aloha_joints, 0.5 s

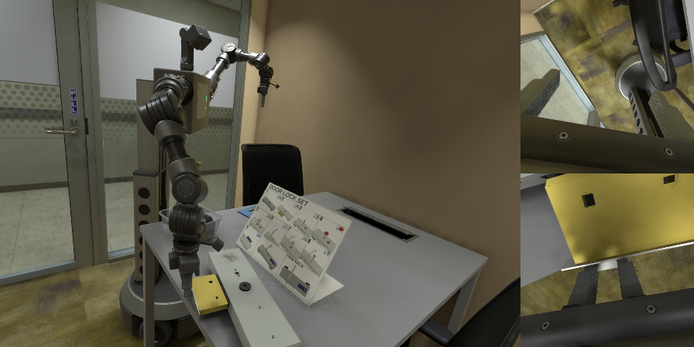R joints 63 75 -125 58 -30 22 -119, 293 -754 791, 2 1 -100, 44 -90 1, 24. L joints -15 138 18 106 -70 42 129, 426 467 1283, 0 0 -100, 0 -100 0, 110. Torso joints 831. Base. Camera 464 -1387 1313, 0 97 -26, 99 3 10
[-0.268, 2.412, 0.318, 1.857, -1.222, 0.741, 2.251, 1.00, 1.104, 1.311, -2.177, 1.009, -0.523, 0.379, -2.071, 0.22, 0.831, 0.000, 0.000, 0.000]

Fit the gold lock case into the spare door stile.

[-0.267, 2.410, 0.316, 1.858, -1.222, 0.741, 2.250, 1.00, 1.120, 1.308, -2.168, 1.023, -0.535, 0.366, -2.068, 0.00, 0.831, 0.000, 0.000, 0.000]
